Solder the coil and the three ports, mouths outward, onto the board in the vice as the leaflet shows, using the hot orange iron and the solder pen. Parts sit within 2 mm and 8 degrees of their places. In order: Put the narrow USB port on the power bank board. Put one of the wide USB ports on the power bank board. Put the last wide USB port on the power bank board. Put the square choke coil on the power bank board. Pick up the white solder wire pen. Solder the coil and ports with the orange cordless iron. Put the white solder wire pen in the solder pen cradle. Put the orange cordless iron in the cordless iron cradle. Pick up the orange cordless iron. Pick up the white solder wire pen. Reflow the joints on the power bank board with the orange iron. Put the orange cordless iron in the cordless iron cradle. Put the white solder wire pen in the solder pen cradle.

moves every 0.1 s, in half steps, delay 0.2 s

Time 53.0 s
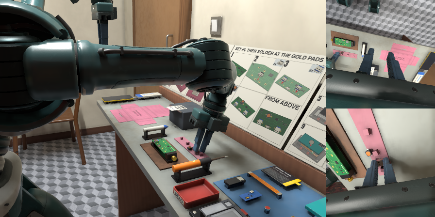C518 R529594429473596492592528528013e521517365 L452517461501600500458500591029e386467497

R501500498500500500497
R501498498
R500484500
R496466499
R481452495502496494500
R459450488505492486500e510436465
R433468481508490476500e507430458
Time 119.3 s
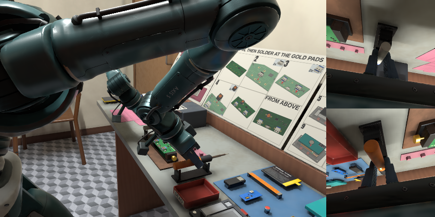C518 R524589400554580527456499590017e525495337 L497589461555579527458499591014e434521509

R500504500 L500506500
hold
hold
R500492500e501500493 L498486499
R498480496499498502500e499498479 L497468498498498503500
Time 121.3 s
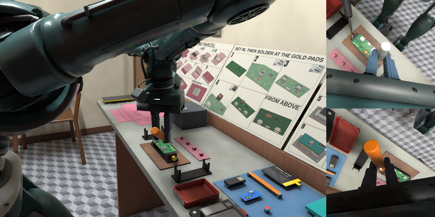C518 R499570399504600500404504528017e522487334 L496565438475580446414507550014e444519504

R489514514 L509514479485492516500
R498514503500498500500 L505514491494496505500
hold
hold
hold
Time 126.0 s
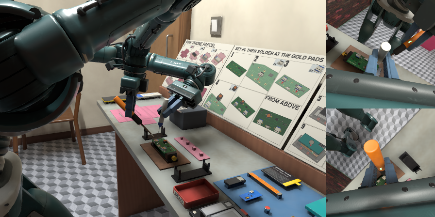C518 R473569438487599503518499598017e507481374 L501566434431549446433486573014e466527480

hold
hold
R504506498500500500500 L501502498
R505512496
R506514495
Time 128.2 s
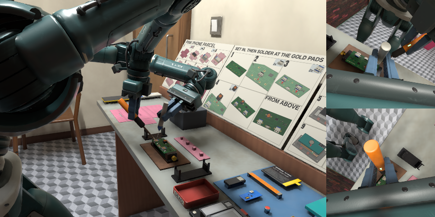C518 R476572440486599504529500596017e507482375 L500569434430548447435486574014e467527479

hold
L500492500
L500484500
hold
L500496500
hold
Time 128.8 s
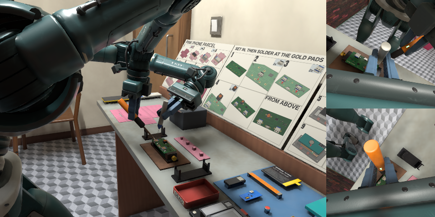C518 R476572440487599504529500596017e507482375 L500567434430548447435486574014e467526479

hold
R493490502 L502486501
R490480500 L503474502501500498500
R501474488501496496500 L500478503
R518474473500492490500
R534488453501488486500
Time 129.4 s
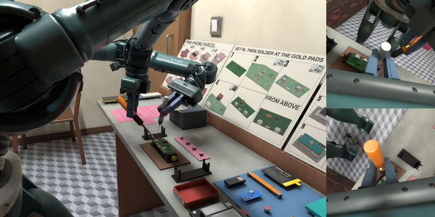C518 R474569440487599504528499596017e507481375 L501563434430549448434486574014e467525480

R546504437501484483500 L499502502501502498500
R554514428500482480500 L491502515511504483500e486474527
R554516430500482477500e500470454 L481504531520508465500e466452554
R555518432501480476500e495468461 L475506542526510454500
R559520434501478473500 L475508542528512448500
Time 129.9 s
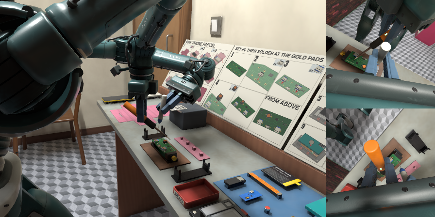C518 R486569425502600505515495599017e508474364 L499563437434557452435487575014e466522482

R561522438501476473500 L479512540529512449500
R564524443500474470500 L482514537529512449500
R569528447502472468500e516508469 L486520535529512449500
R570530453501470466500e541538456 L488522531526512450500
R573530461501468463500e551558451 L494526528526512450500
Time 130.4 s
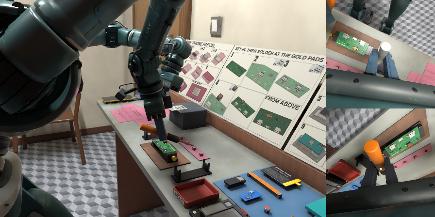C518 R503575408526596510490492599017e507468355 L493566447466591478440496580014e451509498

R576528470502468461500e549564450 L498530526529510449500
R569526480503470464500e546570450 L502532527529510449500
R555524487502476471500e538568451 L508532526529512449500
R535524494502486481500e526558470 L512536524529512449500
R515522497500494490500e517542485 L514536524529512449500
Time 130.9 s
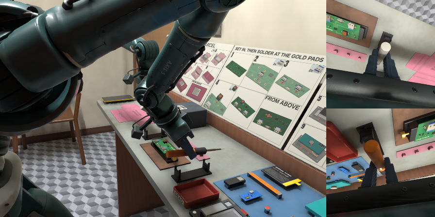C518 R521583400550584524460497592017e519482342 L492574455512599506448501585014e439505506

R504514498e508522496 L517534523528512451500
L519532518523510457500
L514530511515506471500
L506528505507502485500
L503518502
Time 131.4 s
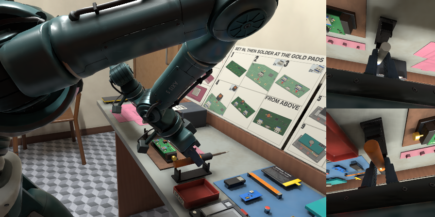C518 R524587400554580527456500590017e523491337 L496584460552582526457499590014e435512508

hold
L500500500
hold
R500502500
R500506503 L500504500
R500512503e507522498 L500510500
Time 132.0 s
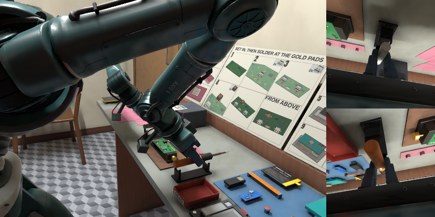C518 R524587400554580527456500590017e523491337 L497587461555579527457499590014e436515508

R499514502e509530492 L500514500
R498514499e509530489 L500514500
R500510500e506524489 L500512500
R500508500e506520489 L500510500
hold
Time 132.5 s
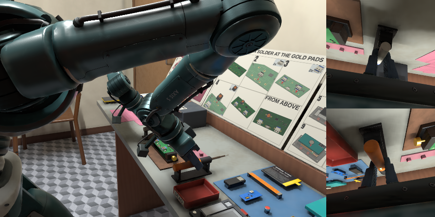C518 R524590400554580527456499590017e525496336 L497590461555579527457499590014e436517508

hold
hold
R500504500500500500515 L500502500500502500516
Re502510494
hold
hold
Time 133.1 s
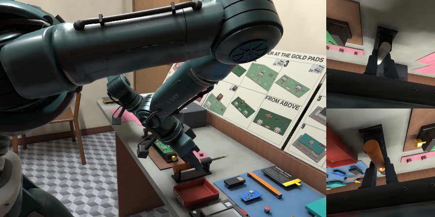C518 R524590400554580527456499590020e526499335 L497591461556579527458499591015e437518508

Re501506496
R500498500
R501496498e502514484 L500496500
R500482500e501514476 L500482500
R498468499499500502500e499504472 L498466499500498503500
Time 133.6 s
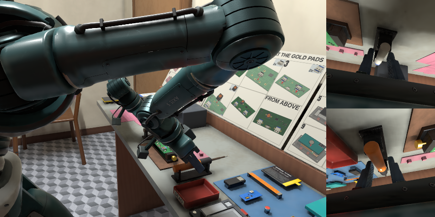C518 R524591400554580527456499590032e526501334 L497591461556579527458499591030e436518508

R494448498495500509500 L491448498497498510500
R485436496492500519500 L485436496491500521500
R471438492485502536500e486462466 L473438492483500538500
R457444487476502550500e488474470 L461442485476500550500
R451446488474500556500 L459444481474498556500
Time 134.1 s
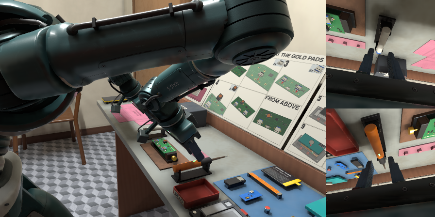C518 R523580399548584524456499590032e525497326 L495580460549584524457499590030e434510509

R453446489476500554500 L459446481474498556500
R462456491481500544500 L467456484479500544500
R474470495487500530500 L479468488484500531500
R487486497493500515500 L489484494493500515500
hold
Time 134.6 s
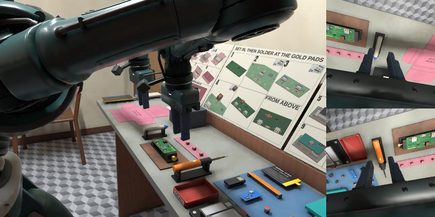C518 R512566396506600504457499590032e522491322 L485566456507600504457500590030e432500509

hold
hold
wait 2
L499502502
hold
L502502501
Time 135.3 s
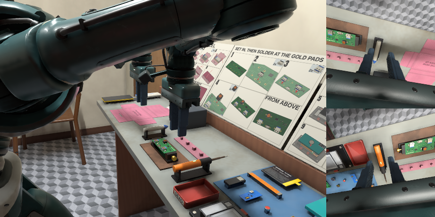C518 R510564396500600501457499590032e522491323 L484564455500600501457499590030e432499508

hold
L500500500
hold
hold
hold
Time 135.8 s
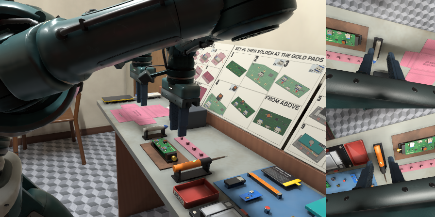C518 R510564396500600501457499590032e522491323 L484564455500600501457499590030e432500508

hold
hold
hold
hold
hold
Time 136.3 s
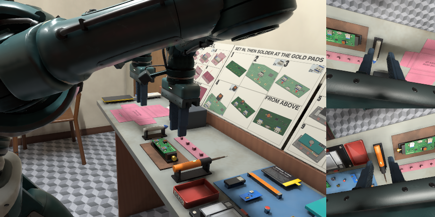C518 R510564396500600501457499590032e522491323 L484564455500600501457499590030e432500508

done
